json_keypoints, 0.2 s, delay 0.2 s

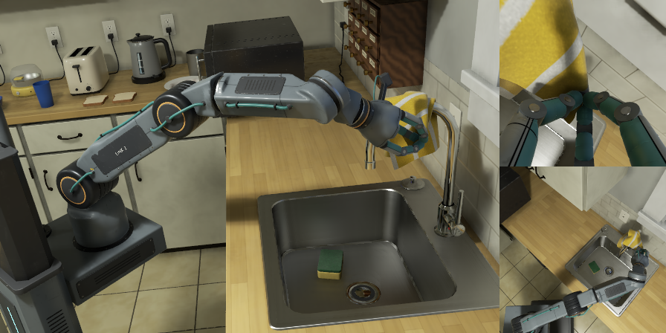R 446 -708 1218, 73 -40 -55, -50 -87 -3, 0, tips 0 -9 147, 6 5 148, -5 6 147. Camera -468 -1143 1693, 62 64 -46, 68 -73 -10
{"arm": {"points": [357.8, -659.9, 1283.7, 450.9, -699.5, 1218.4, 440.8, -717.1, 1217.8], "thumb": [0.0, -9.1, 147.2], "index": [5.7, 5.3, 148.2], "middle": [-5.2, 5.6, 147.0]}}

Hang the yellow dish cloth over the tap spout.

{"arm": {"points": [348.0, -660.6, 1280.1, 470.6, -649.1, 1216.6, 401.6, -768.9, 1212.4], "thumb": [0.0, -67.0, 147.3], "index": [58.9, 33.7, 146.6], "middle": [-57.8, 33.4, 147.1]}}
